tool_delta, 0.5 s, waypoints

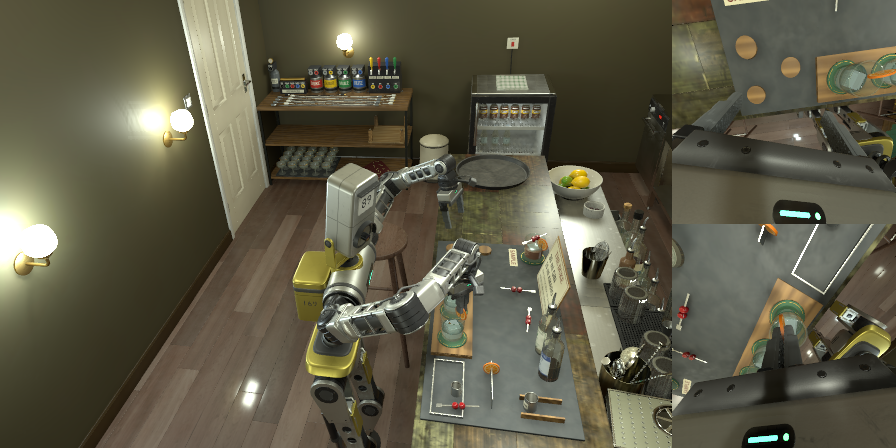R 285 1078 1183, 0 100 0, -87 0 -49, 4. L 348 1045 1631, 18 98 -12, -54 0 -84, 110. Base. Camera 1249, -4 54 84, 100 8 0

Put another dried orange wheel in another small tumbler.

R500499536500500500501 L500500500 B500500500
